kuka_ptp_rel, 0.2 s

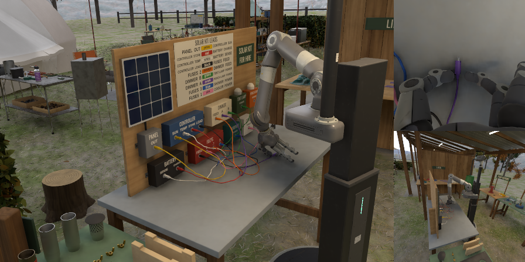R joints 13 62 21 126 94 -52 96, 423 -66 9, 2 -44 -90, -96 -26 10, 21, tips 0 -23 158, 30 125 157, 0 21 160, -30 125 157. Torso joints 898. Base. Camera -923 1364 851, 78 -53 -33, -57 -82 -4

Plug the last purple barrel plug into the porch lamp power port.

PTP_REL {A1 -0.03, A2 0.42, A3 -0.20, A4 -0.30, A5 -0.33, A6 0.08, A7 0.12}
